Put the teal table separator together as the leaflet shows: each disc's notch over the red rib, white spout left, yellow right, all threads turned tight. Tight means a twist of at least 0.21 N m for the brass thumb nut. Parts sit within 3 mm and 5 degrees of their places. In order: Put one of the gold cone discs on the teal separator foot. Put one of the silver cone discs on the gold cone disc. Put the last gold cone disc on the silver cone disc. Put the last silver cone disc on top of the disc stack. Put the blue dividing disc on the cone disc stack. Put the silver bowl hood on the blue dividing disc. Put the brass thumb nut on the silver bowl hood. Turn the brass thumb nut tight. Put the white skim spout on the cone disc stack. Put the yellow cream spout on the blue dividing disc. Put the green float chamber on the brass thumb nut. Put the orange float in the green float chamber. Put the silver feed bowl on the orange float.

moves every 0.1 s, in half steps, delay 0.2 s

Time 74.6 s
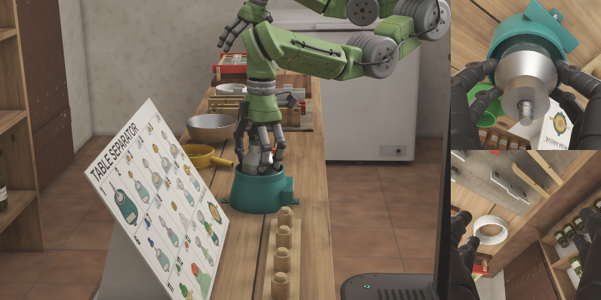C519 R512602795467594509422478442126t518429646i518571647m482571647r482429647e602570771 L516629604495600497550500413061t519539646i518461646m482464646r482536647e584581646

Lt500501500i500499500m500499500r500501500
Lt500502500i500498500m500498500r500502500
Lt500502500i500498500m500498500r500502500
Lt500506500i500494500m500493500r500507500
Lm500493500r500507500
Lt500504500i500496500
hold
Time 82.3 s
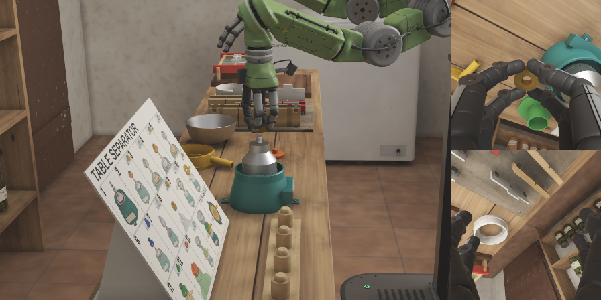C519 R512602795467594509422478442126t518429646i518571647m482571647r482429647e603570771 L518615629500600501534501406001t520508644i518491644m482493644r482510645e587575655

L497458412499480502500
L498486440497486500500
L499514469
L502518491500498500500
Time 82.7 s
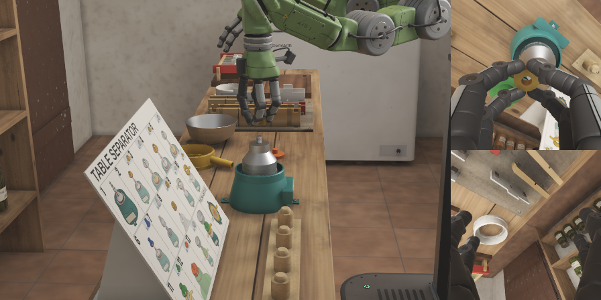C519 R512602795467594509422478442126t518429646i518571647m482571647r482429647e603570771 L517606608500600501548501412001t520508644i518491644m482493644r482510645e580567645

hold
L503498502499500502500
hold
hold
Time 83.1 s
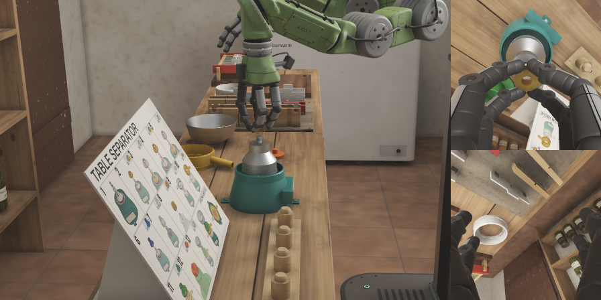C519 R512602795467594509422478442126t518429646i518571647m482571647r482429647e603570771 L517608604500600501550501414001t520508644i518491644m482493644r482510645e579568643

Le502476501
Le502476501
hold
hold
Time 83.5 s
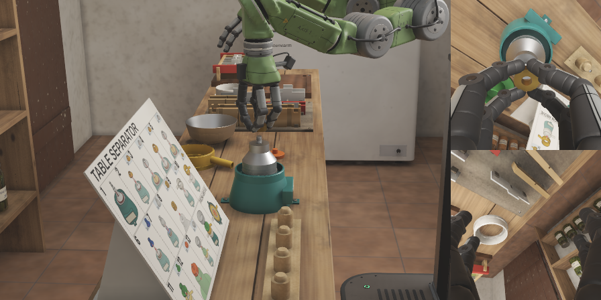C519 R512602795467594509422478442126t518429646i518571647m482571647r482429647e603570771 L517608604500600500550500414001t520508644i518491644m482493644r482510645e579568643

L502506501
L500512503
L502516504
L502512501
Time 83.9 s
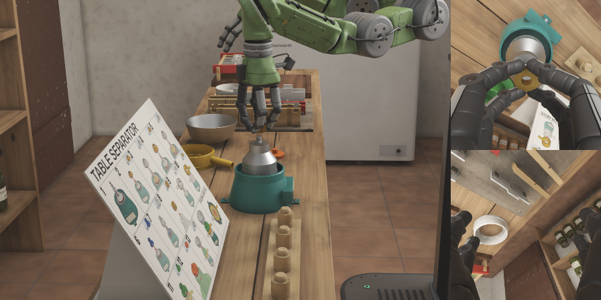C519 R512602795467594509422478442126t518429646i518571647m482571647r482429647e603570771 L517609604500600500550500414001t520508644i518491644m482493644r482510645e579569643

L503512500
L502510501
L503510502
L503510502
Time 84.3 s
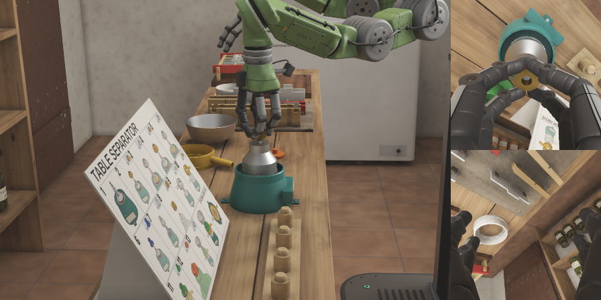C519 R512602795467594509422478442126t518429646i518571647m482571647r482429647e603570771 L517612604500600500550500414001t520508644i518491644m482493644r482510645e580571644

L503506500
L502502501
hold
hold
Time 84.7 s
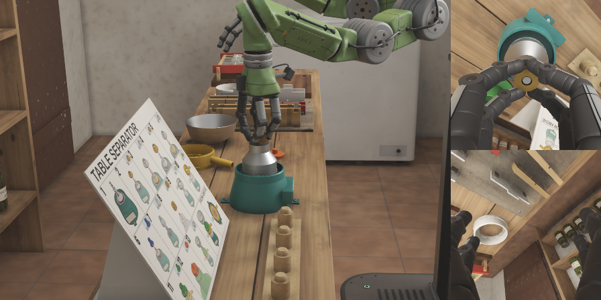C519 R512602795467594509422478442126t518429646i518571647m482571647r482429647e603570771 L517614604500600500550500414001t520508644i518491644m482493644r482510645e580572644

L502500501500542500500
L502500501500584500500
L503500500500604500500
L503500500500604500500
L502500501498604499500
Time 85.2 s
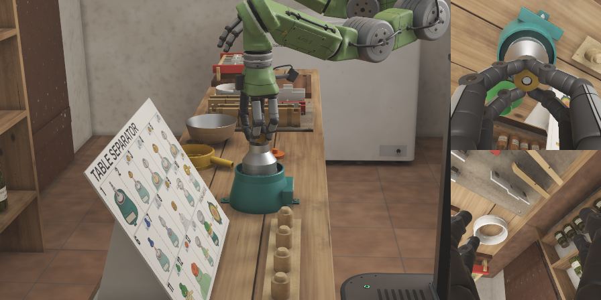C519 R512602795467594509422478442126t518429646i518571647m482571647r482429647e602570771 L517614604499600500524500403001t520508644i518491644m482493644r482510645e580571644

L502500501498606499500
L502500501500606500500
L502500501500604500500
L500500500499604502500
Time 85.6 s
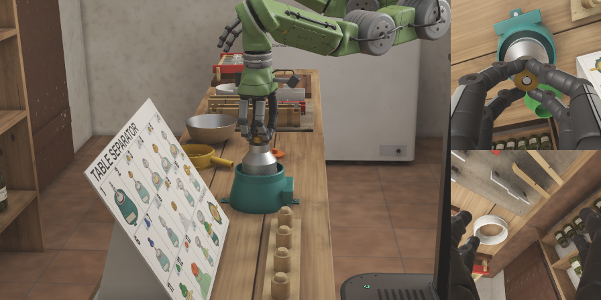C519 R512602795467594509422478442126t518429646i518571647m482571647r482429647e602570771 L517614604500600500450500413001t520508644i518491644m482493644r482510645e581567644

L500500500499604502500
L500500500500604500500
L500500500500604500500
L499500502499606502500
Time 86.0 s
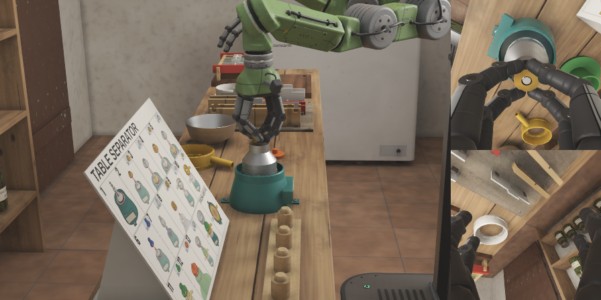C519 R512602795467594509422478442126t518429646i518571647m482571647r482429647e602570771 L517614604500600500404500471001t520508644i518491644m482493644r482510645e581564645

L499500502499606502500
L499500502500604500500e500496500
L499500502500604500500
Re499500502 L500500503502604501500e500502500
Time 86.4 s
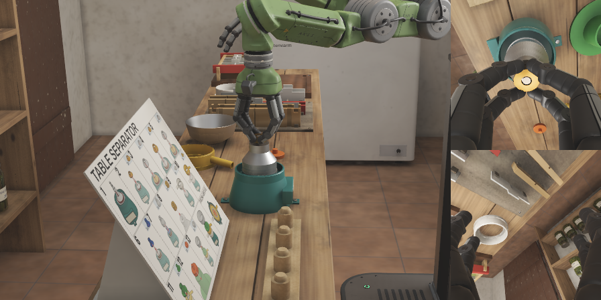C519 R512602795467594509422478442126t518429646i518571647m482571647r482429647e602570771 L517614604500600500411500545001t520508644i518491644m482493644r482510645e582560645

L500500503502598501500
L500500503502564501500
hold
L499500504499504502500
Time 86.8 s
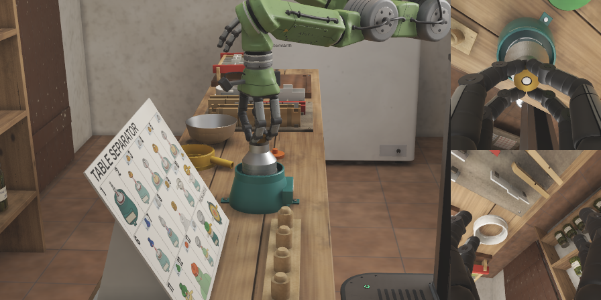C519 R512602795467594509422478442126t518429646i518571647m482571647r482429647e602570771 L517614604500600500464500593001t520508644i518491644m482493644r482510645e582560645

hold
hold
Lt499491495i500518491m500517491r500481491
Lt499496498i500512495m500510495r500488495
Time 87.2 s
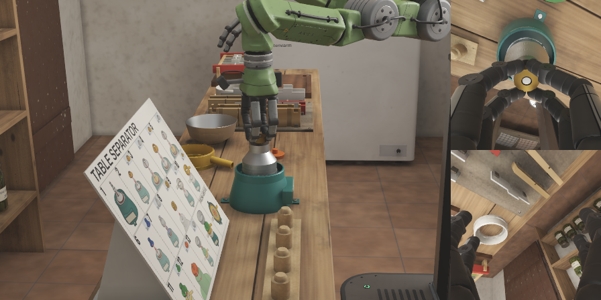C519 R512601795467594509422478442126t518429646i518571647m482571647r482429647e602570771 L517614604500600500475500597001t520508644i518491644m482493644r482510645e582559645

Lt499505501i500499500m500498500r500500499
Lt499511503i500491502m500489502r500509502
Lt499512503i500489502m500488502r500511502
Lt499510502i500490502m500488502r500511502
Lt499504501m500491502r500505501
